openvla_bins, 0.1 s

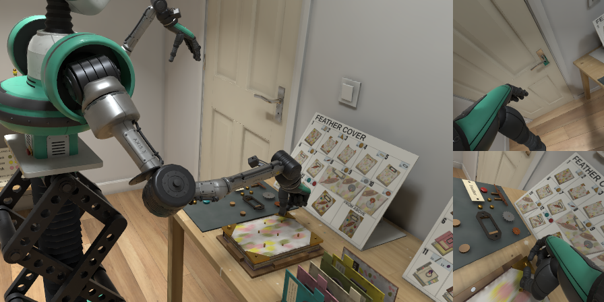R 176 184 1200, -8 93 36, 51 -27 82, 6, tips 18 32 106, 18 61 109, 7 45 64, -10 42 57, -22 41 52. L -158 -353 1551, -7 92 38, -81 17 -56, 96, tips 15 12 123, 21 -106 124, 4 -106 125, -13 -107 122, -28 -104 102. Base. Camera 651, 7 -92 -38

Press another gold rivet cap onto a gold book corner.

128 127 128 128 128 128 15 128 128 128 128 128 128 128 128 130 128 128 127 129 127 131 128 128 128 128 128 128 255 128 128 128 128 128 128 128 128 128 128 128 128 128 128 128 128 128 128
